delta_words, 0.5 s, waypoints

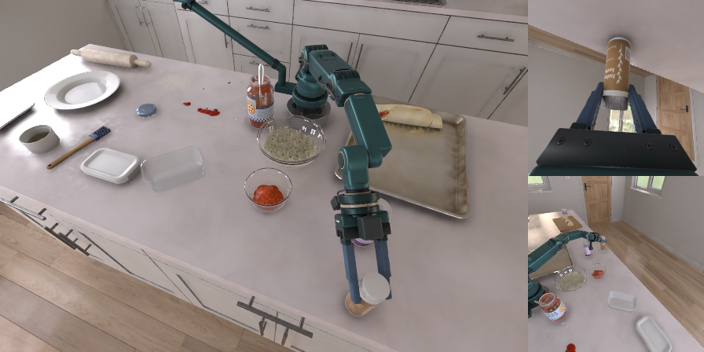R 175 467 124, 10 60 -80, 99 0 13, 43. Camera 558, -1 77 64, 100 2 0

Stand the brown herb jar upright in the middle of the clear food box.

R left 39 up 57 away 15 cw 1 close 10
